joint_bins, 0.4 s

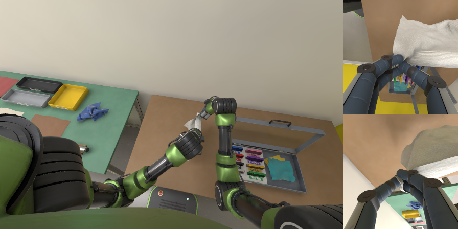R joints -12 7 114 0 -77 -150, 554 -75 1141, 6 33 -94, -98 18 0, 0, tips 0 -5 146, 12 2 146, -12 6 148. L joints -50 -6 129 -22 -86 -128, 349 -72 1139, 1 -27 -96, 100 3 0, 0, tips 0 5 144, 12 -4 146, -12 -3 146. Torso joints 833. Base. Camera 101 13 1825, 52 10 -85, 19 -98 0

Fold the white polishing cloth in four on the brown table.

128 128 130 128 127 128 0 128 128 128 128 128 128 128 128 128 127 129 129 128 126 128 0 128 128 128 128 128 128 128 128 128 128 128 128 128
